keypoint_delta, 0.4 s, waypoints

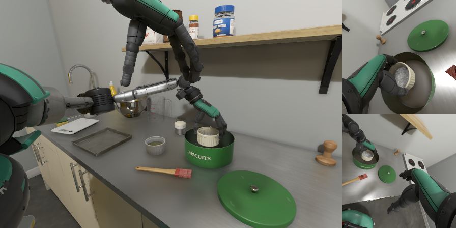R -23 33 307, 0 100 0, 95 0 30, 96, tips 15 -12 123, 21 106 124, 4 106 125, -13 107 122, -28 104 102. L 136 291 602, -2 100 1, -93 -2 37, 81, tips 15 0 124, 21 -95 125, 4 -96 125, -13 -92 122, -27 -92 108. Camera 1301, -1 32 95, 100 4 0

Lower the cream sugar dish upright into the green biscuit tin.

R500500500 L500548501514500494487500505t500476500i500513501m500507500r500503500l500500500
